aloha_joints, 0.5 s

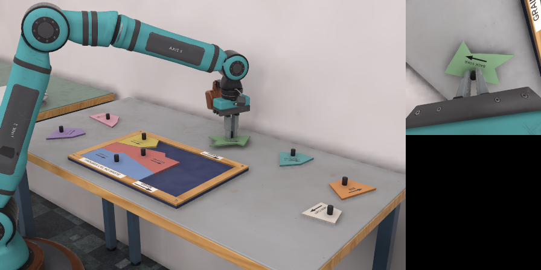R joints 44 17 93 0 70 -103, 601 -519 30, 0 0 -100, -86 51 0, 13. Camera -720 -1169 586, 81 46 -36, 50 -87 0
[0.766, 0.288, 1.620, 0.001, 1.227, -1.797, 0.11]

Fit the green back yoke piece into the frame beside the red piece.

[0.778, 0.159, 1.706, 0.001, 1.272, -1.543, 0.00]
